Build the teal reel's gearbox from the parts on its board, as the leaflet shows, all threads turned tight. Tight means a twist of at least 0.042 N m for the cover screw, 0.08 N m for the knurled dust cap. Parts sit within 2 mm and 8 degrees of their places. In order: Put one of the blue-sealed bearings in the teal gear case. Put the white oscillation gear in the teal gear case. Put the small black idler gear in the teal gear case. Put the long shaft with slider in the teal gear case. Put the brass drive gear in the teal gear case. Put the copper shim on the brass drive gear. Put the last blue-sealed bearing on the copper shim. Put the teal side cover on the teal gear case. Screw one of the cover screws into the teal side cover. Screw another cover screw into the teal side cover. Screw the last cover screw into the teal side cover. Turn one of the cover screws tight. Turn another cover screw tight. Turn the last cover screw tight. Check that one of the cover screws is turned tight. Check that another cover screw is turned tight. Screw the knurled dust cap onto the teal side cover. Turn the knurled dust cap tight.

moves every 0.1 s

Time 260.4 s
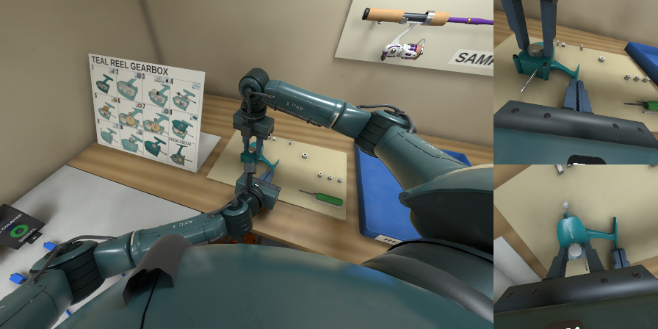C549 R507609362500600500591500458033e573564329 L520615345543534584589500455002e427592271 E480549

R500500500500441500500
R500500500500442500500
R501500500500442500500
R501500500500442500500
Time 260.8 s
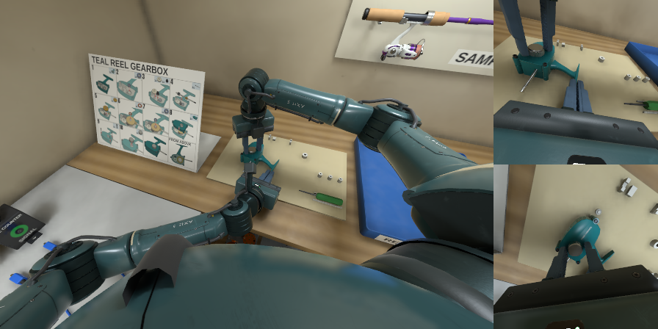C549 R507609362500600500591500542033e574561329 L520615345543534584589500455002e427592271 E480549

R500500500500442500500
R499500500500441500500
R500499500500441501500
R501500500499442500500
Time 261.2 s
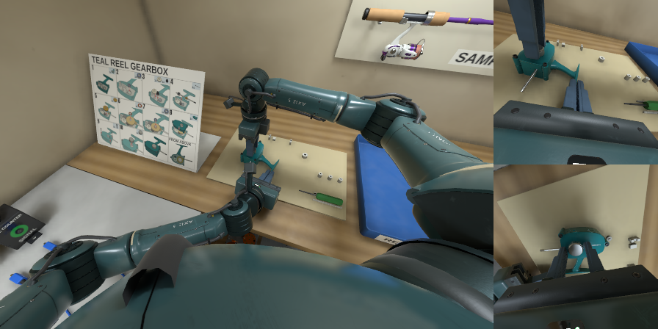C549 R507609362500600500526500596033e575558330 L520615345543534584589500455002e427592271 E480549

R500500501500442500500
R499500500500442500500
R500500500500442500500
R501500500500442500500
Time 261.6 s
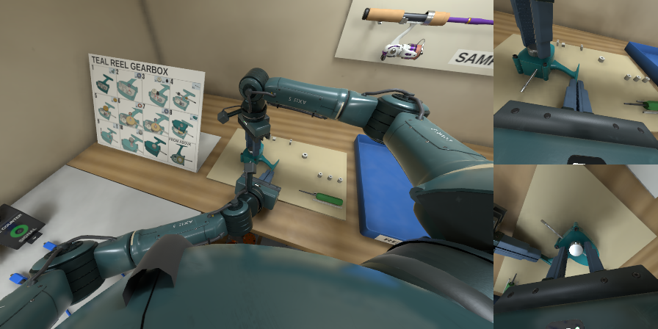C549 R507609362500600500444500583033e575556330 L520615345543534584589500455002e427592271 E480549

R501500500500441500500
R500500500500441500500
R500500500500441500500
R500500500500442500500
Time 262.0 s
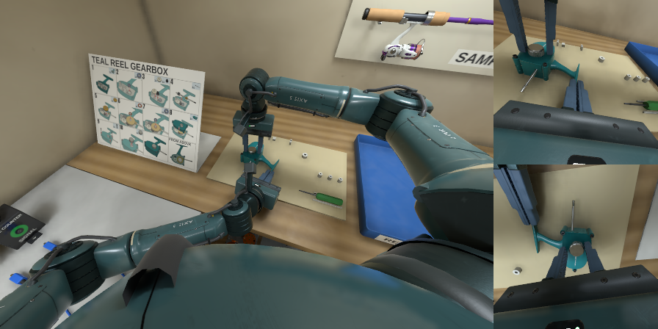C549 R507609362500600500401500511033e575554331 L520615345543534584589500455002e427592271 E480549

R500500500500442500500
R500500500500442500500
R500500500500445500495
R500500500500465500500
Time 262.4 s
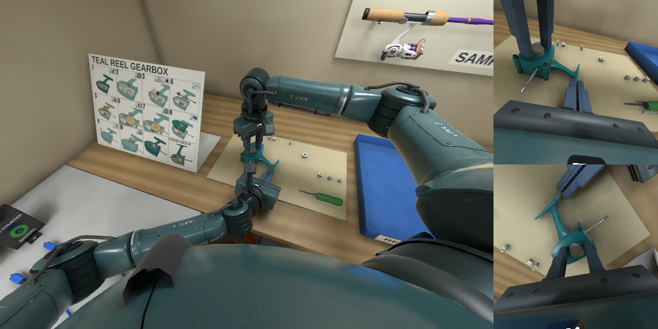C549 R507609362500600500425499433033e576553331 L520615345543534584589500455002e427592271 E480549

R500500500500487500495
R500500500500498500495
hold
hold
R500500500500500500495
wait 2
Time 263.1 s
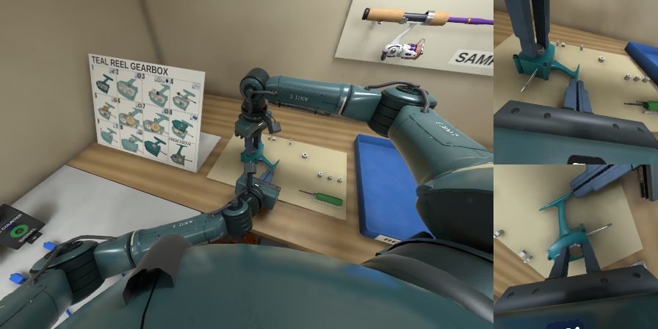C549 R507609362499600499434499425026e576553331 L520615345543534584589500455002e427592271 E480549

R500500500500524500500
R500500500500549500500
R500500500500558500500
R501500500500558500500
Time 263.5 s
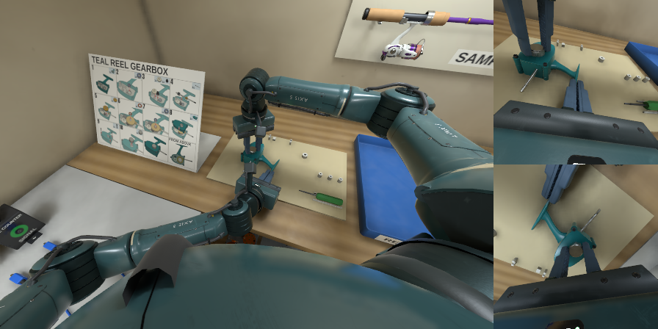C549 R507609362499600500404499472026e575554331 L520615345543534584589500455002e427592271 E480549

R501500500500558500500
R501500500500559500500
R500500500499559500500
R500500500499559500500
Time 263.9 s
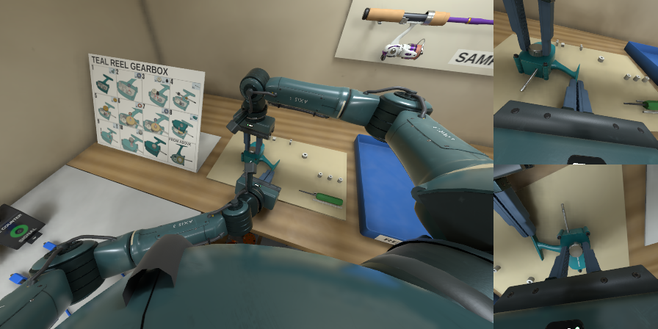C549 R507609362499600500416500555026e575556330 L520615345543534584589500454002e427592271 E480549

R500500500500558500500
R500500500500558499500
R501500499500558499500
R501500499500559500500
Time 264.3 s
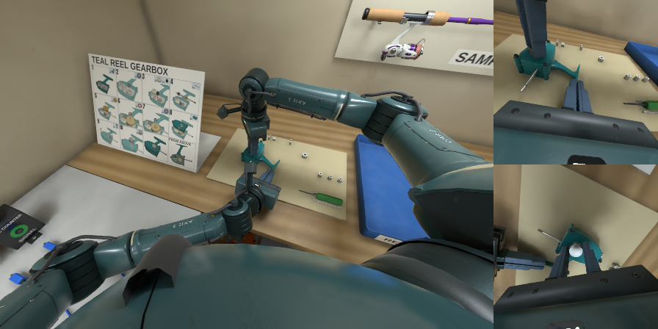C549 R507609362500600500487500599026e575557330 L520615345543534584589500454002e427592271 E480549

R501500499500559500500
R500500499499559500500
R500500499499558500500
R500500499500558500500
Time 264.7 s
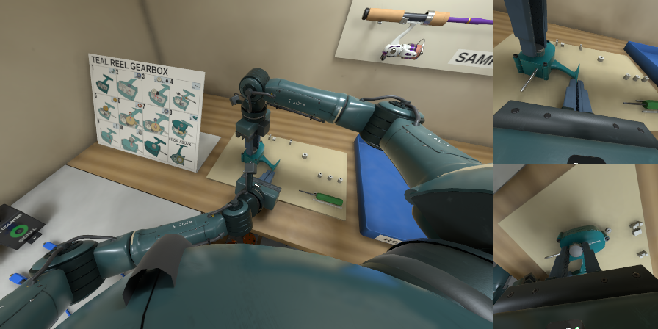C549 R507609362500600500567501574026e574560329 L520615345543534583589500454002e427592271 E480549

R500500499500558500500
R500500499499559500500
R500500499499559500500
R500499499500558500500
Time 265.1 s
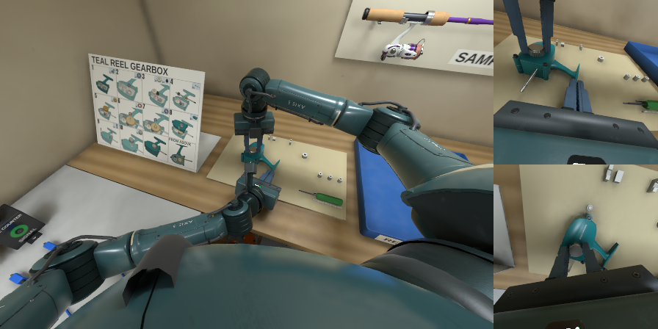C549 R507609362500600500600500496026e574563329 L520615345543534584589500454002e427592271 E480549

R499499498500558500500
R500499499499558500500
R500500499499558500500
R500500499500559499500
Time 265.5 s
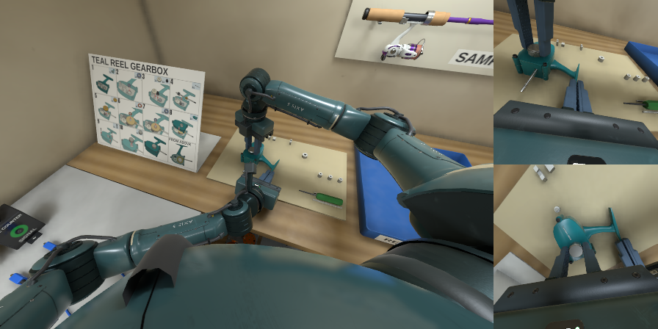C549 R507609362499600500562500422026e573566328 L520615345543534584589500455002e427592271 E480549

R500499499500559499500
R500499499500554500510
R500499500500534500506
R500500500499513500500
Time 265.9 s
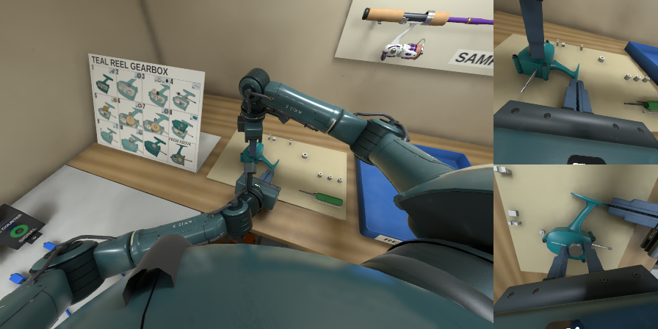C549 R507609362500600500495500400032e572568327 L520615345543534584589500455002e427592271 E480549

hold
hold
hold
R500500500501476500500
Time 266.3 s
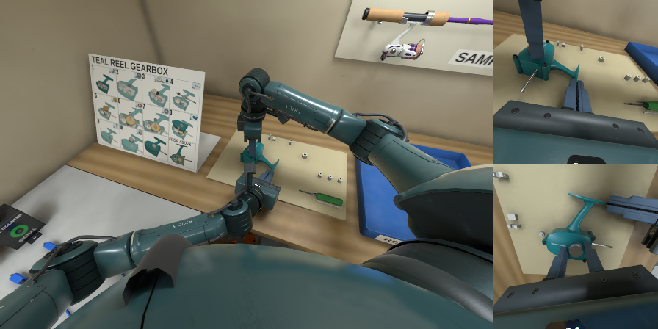C549 R507609362500600499493499400032e572569327 L520615345542534584589500455002e427592271 E480549

R500500500501452500500
R500499500500442500500
R500499500499442500500
R500500500500442500500
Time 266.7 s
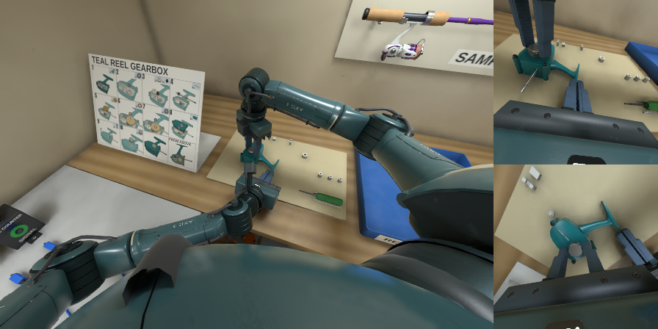C549 R507609362500600499564499423032e573565328 L520615345542534584589500455002e427592271 E480549

R500500500500441500500
R500500500500441500500
R501500501500442500500
R501500501500442501500
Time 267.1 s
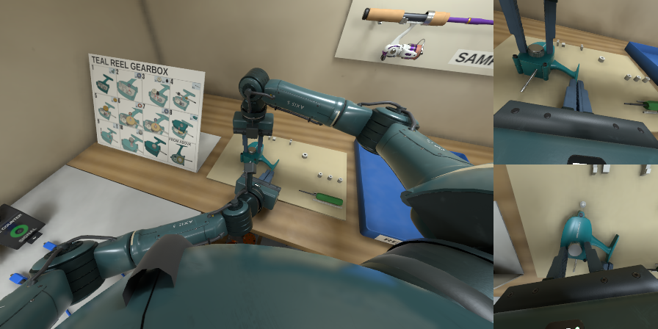C549 R507609362500600500600500500032e574562329 L520615345542534584589500455002e427592271 E480549

R500500500500441500500
R500500500500441500500
R499500500500441500500
R500500500500442500500
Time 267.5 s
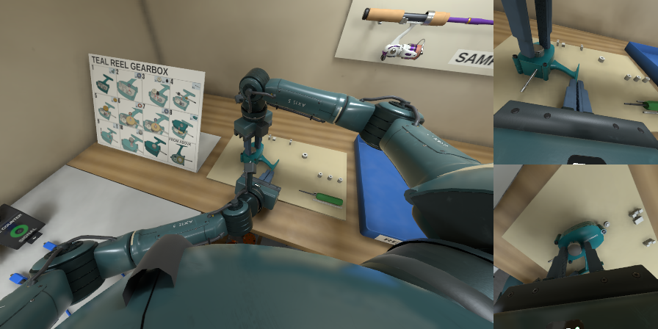C549 R507609362500600500565500576032e574559330 L520615345543534584589500455002e427592271 E480549

R500500500500442500500
R500500500500442500500
R500500500500441500500
R500500500500441500500
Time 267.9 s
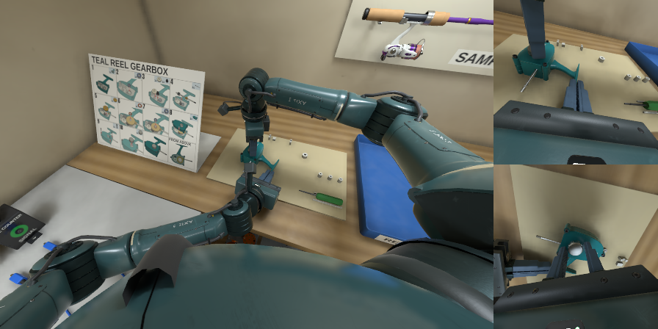C549 R507609362500600500484500599032e575557330 L520615345543534584589500455002e427592271 E480549

R501500500500442500500
R501500500500442500500
R500500500500441500500
R499499500499441500500
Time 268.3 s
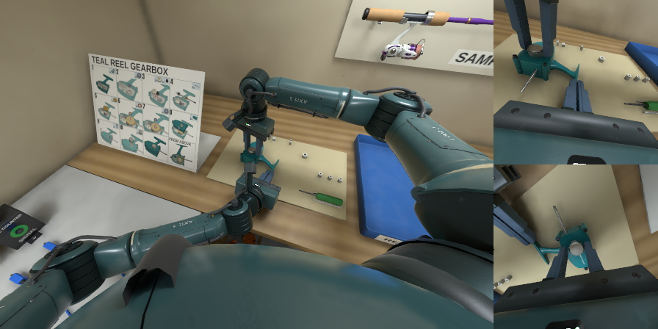C549 R507609362500600500421500561032e575555330 L520615345542534584589500455002e427592271 E480549

R500500500499442500500
R500500500500442500500
R500500500500442500500
R500500500500441500500
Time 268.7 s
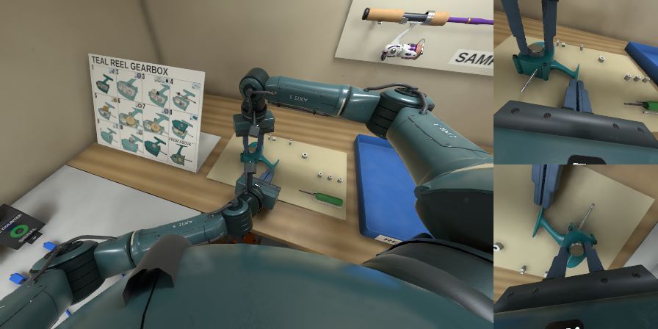C549 R507609362500600499402500480032e575553331 L520615345543534584589500455002e427592271 E480549

R500500500500445500495
R500500500500466500500
R500500500500487500495
hold
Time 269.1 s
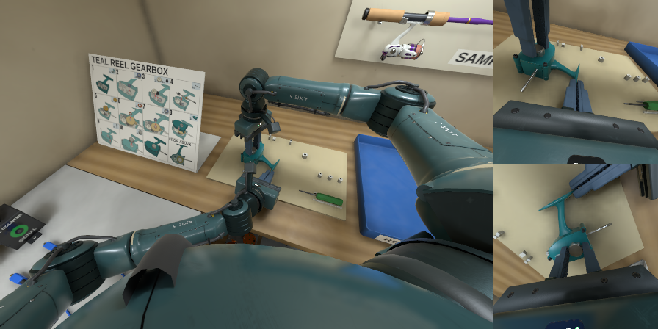C549 R507609362500600499433499425026e575553331 L520615345543534584589500455002e427592271 E480549

hold
hold
R500500500500524500495
R500500500500548500500
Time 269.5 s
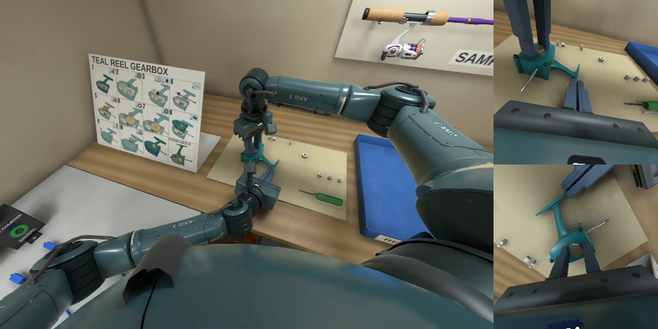C549 R507609362500600499418499443026e575553331 L520615345543534584589500455002e427592271 E480549

R500500500500558500500
R500500500500559500500
R501500500500559500500
R501500500500559500500
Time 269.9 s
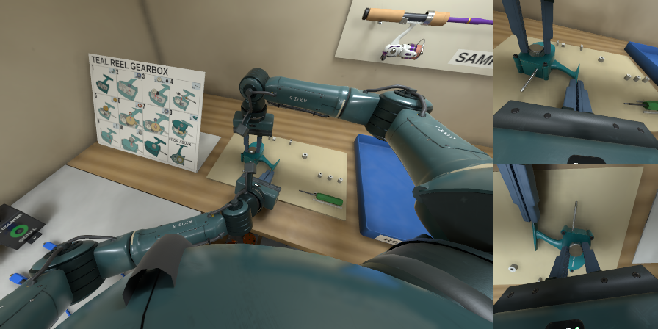C549 R507609362499600499403500526026e575555331 L520615345543534584589500455002e427592271 E480549

R501500500500558500500
R500500500500558500500
R500500499500558499500
R500500499500559500500
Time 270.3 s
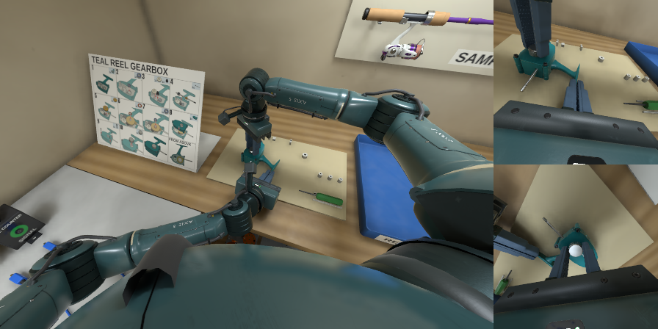C549 R507609362500600500456500590026e575556330 L520615345543534584589500454002e427592271 E480549

R500500499500559500500
R501500499499559500500
R501500499499559500500
R500500499500558500500
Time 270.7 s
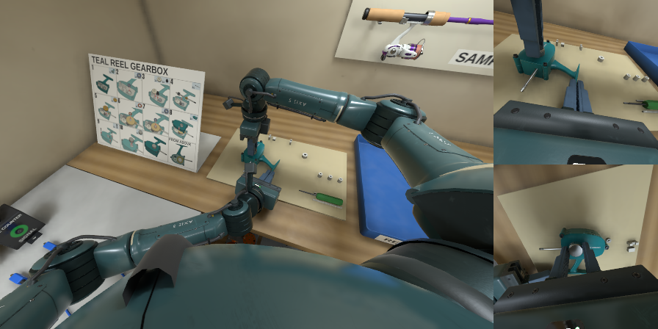C549 R507609362499600500541500591026e575559330 L520615345543534583589500454002e427592271 E480549

R500500499500558500500
R500500499499558500500
R500500499499559500500
R500499499499559500500
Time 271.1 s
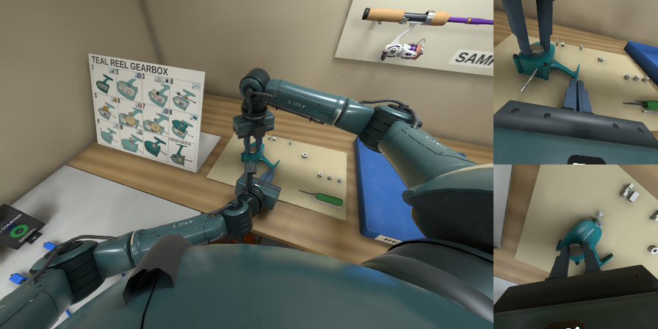C549 R507609362499600500596501528026e574561329 L520615345543534584589500454002e427592271 E480549

R500499499500558500500
R500499499500558499500
R500500499499558499500
R500500499499559500500
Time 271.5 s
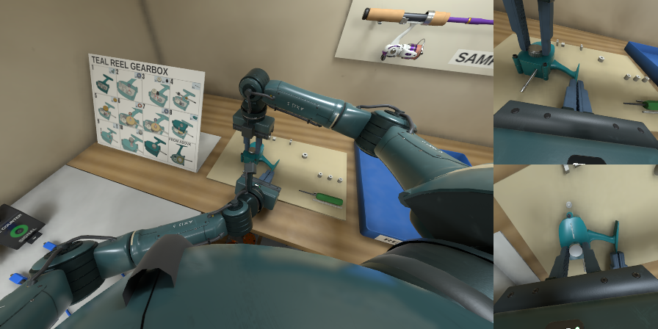C549 R507609362500600500584500445026e573564328 L520615345543534584589500455002e427592271 E480549

R500499499500559500500
R500499499500558500500
R500499499499558500500
R500500499499555500510
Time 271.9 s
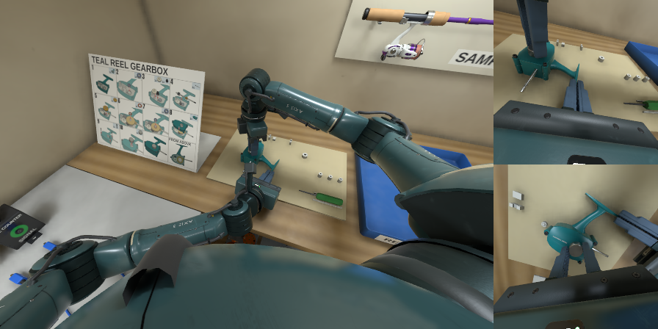C549 R507609362499600500513500401026e572567327 L520615345543534584589500455002e427592271 E480549

R500499500500535500507
hold
hold
R500501500
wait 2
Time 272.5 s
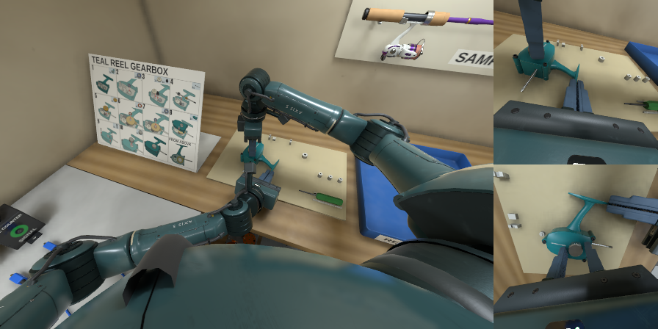C549 R507609362499600500493500400033e572569327 L520615345543534584589500455002e427592271 E480549

R500500500500477500500
R500500500500453500500
R500500500500443500500
R500500500500442500500
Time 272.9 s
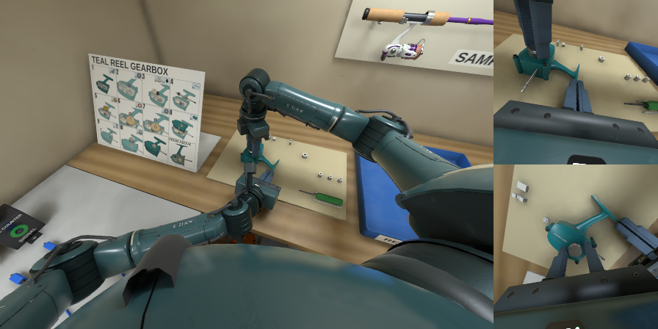C549 R507609362499600500546500411033e573566328 L520615345543534584589500455002e427592271 E480549

R500500500500442500500
R500500500500442500500
R500500501500442500500
R501500500500442500500
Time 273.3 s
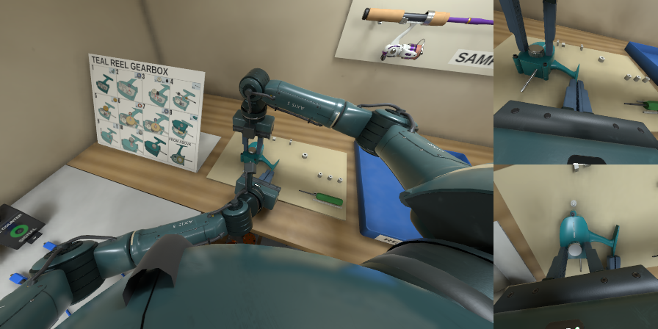C549 R507609362500600499597500477033e574563329 L520615345543534584589500455002e427592271 E480549

R500499500500442500500
R500500500500442500500
R500500500500443500500
R500500500500443500500
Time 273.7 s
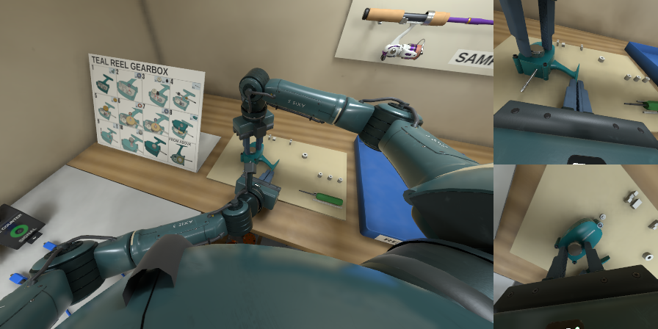C549 R507609362500600499582500558033e574560329 L520615345543534584589500455002e427592271 E480549

R500500500500442501500
R500500500500442501500
R500500500500442500500
R500500500500442500500
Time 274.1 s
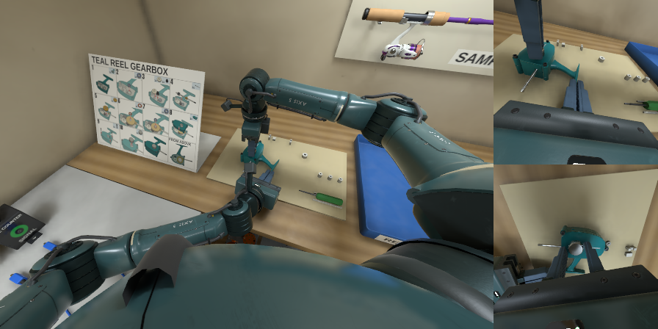C549 R507609362500600499510501600033e575558330 L520615345543534584589500455002e427592271 E480549

R500499500500442500500
R501500500500442500500
R500500500500442500500
R500500500500446500494
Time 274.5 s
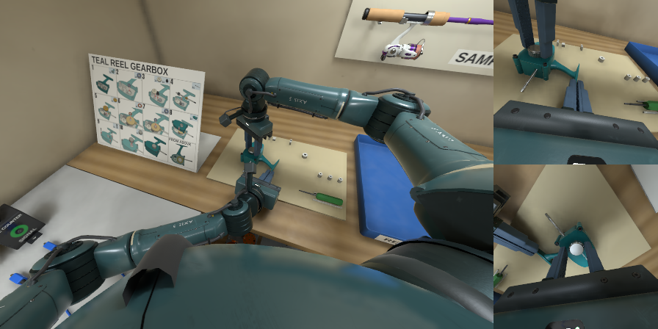C549 R507609362500600499431501572033e575556330 L520615345543534584589500455002e427592271 E480549

R500500500500466500500
R500500500
R500500500500498500494
hold
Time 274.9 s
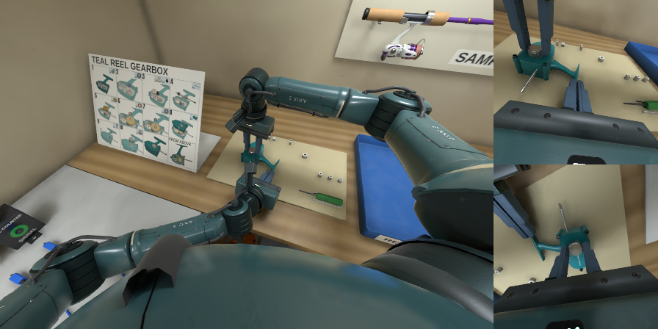C549 R507609362500600500412500548027e575555330 L520615345543534584589500455002e427592271 E480549

R501500499500500500494
hold
hold
R500500500500514500500
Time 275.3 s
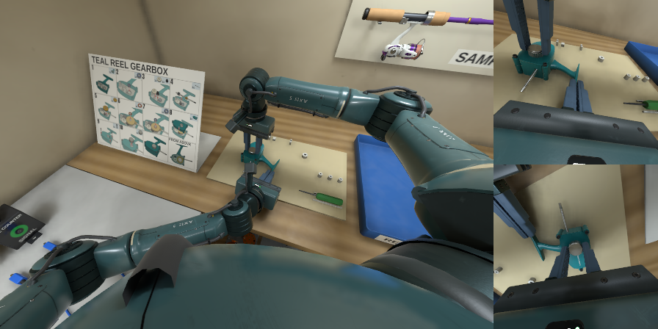C549 R507609362500600500412500548026e575555330 L520615345543534584589500454002e427592271 E480549

R500500500499528500500
R500500500500534500500
R500500499500532500500
R500500499500520500500
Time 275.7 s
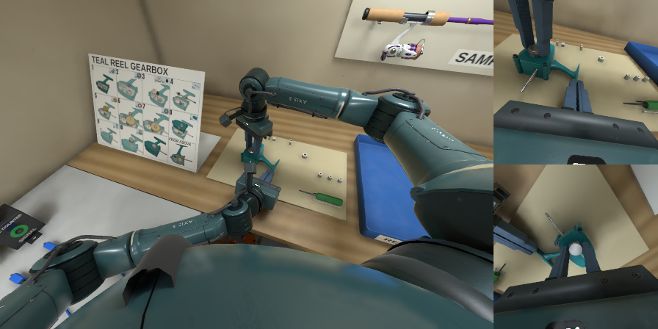C549 R507609362500600500442500581026e575556330 L520615345543534584589500454002e427592271 E480549

R500500499500507500500
hold
hold
R500500500500510500500
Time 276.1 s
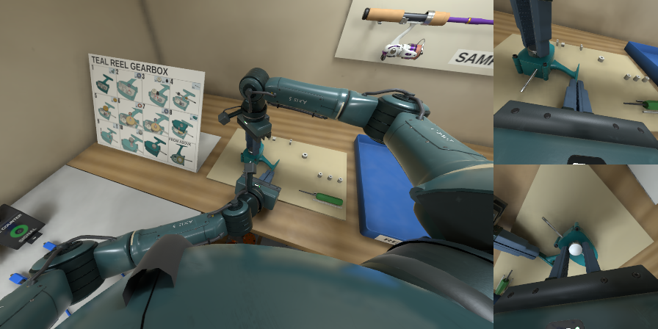C549 R507609362500600500447500585026e575556330 L520615345543534584589500455002e427592271 E480549

R500500500500521500500
R500500500500525500500
R500500500500526500500
R500500500500526500500
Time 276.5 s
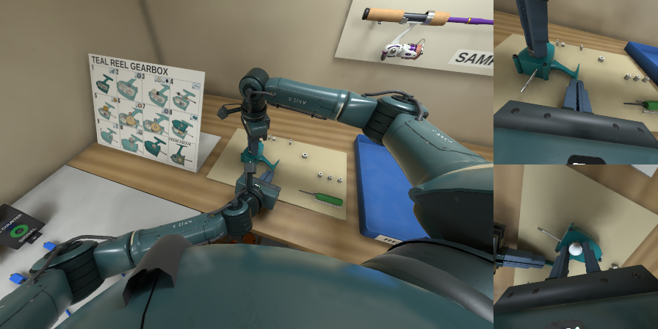C549 R507609362500600499479501598026e575557330 L520615345543534584589500455002e427592271 E480549

R500500500500526500500
R500500500500526500500
R500500500500525500500
R500500500500525500500
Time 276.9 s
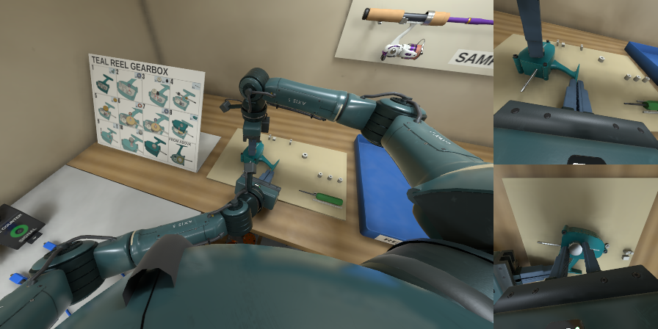C549 R507609362500600499517501599026e574558330 L520615345543534584589500455002e427592271 E480549

R500500500500526500500
R500500500500526500500
R500500500500526500500
R500500500501525500500
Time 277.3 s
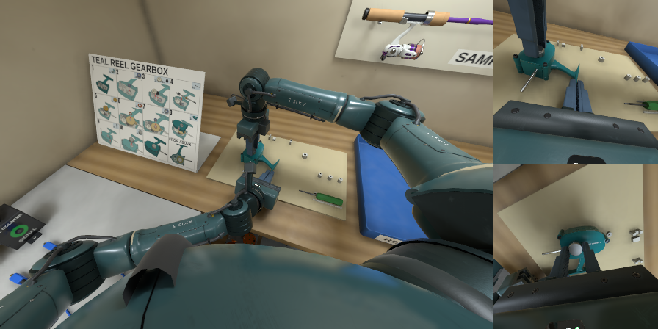C549 R507609362500600499553501585026e574559330 L520615345543534584589500455002e427592271 E480549

R500500500501525500500
R501500500500526500500
R501500500500526500500
R500500500500526499500
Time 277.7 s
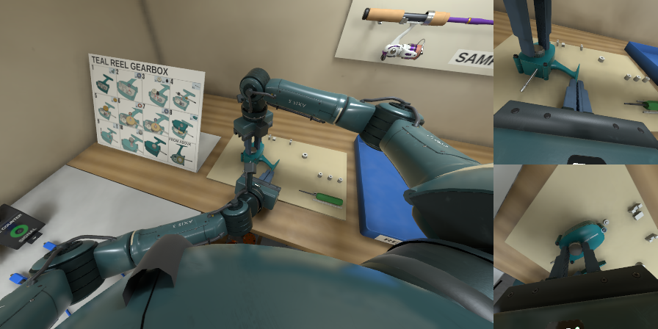C549 R507609362499600500581501559026e575560329 L520615345543534584589500455002e427592271 E480549

R500500500500525500500
R500500499500518500500
R500500500500498500500 L500500500
hold
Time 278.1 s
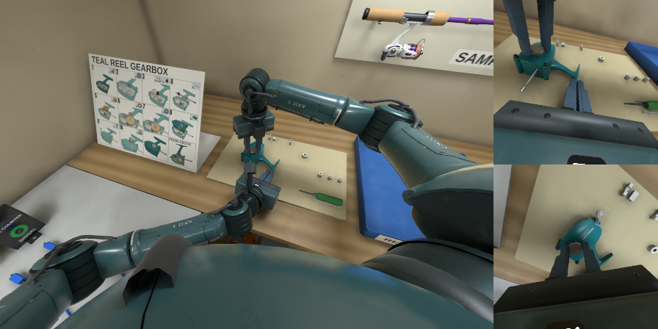C549 R507609362500600500591500541026e574561329 L520615345543534584589500455002e427592271 E480549

hold
hold
hold
R500500500500511500500
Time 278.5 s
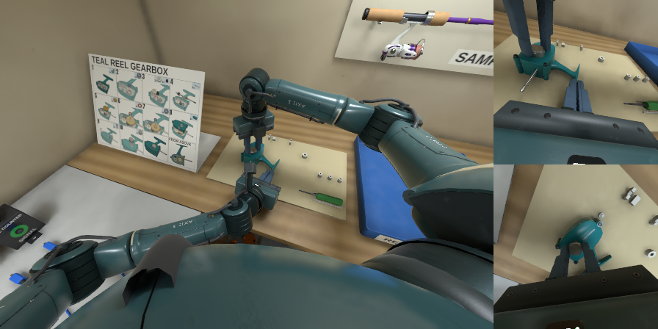C549 R507609362500600500590500543026e574561329 L520615345543534584589500455002e427592271 E480549

R500500500500521500500
R500500500500516500500
R500500500500507500500
hold
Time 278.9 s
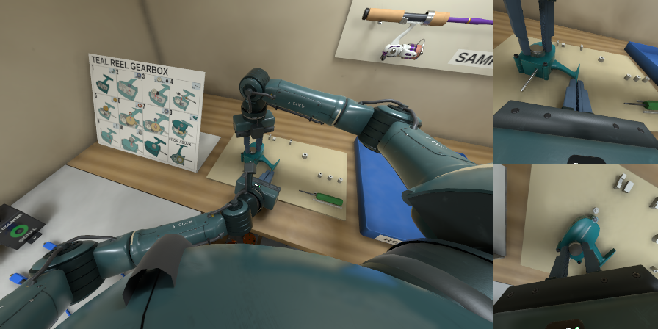C549 R507609362500600500597500525026e574561329 L520615345543534584589500455002e427592271 E480549

hold
R500500500500500500510
R500500500500500500507
hold
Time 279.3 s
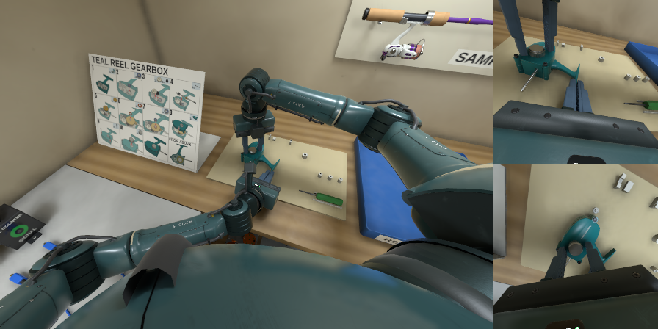C549 R507609362500600500597500525036e574561329 L520615345543534584589500455002e427592271 E480549

hold
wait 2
R500495500 L500500500500500500520
R500489500
R501479499 L499497497
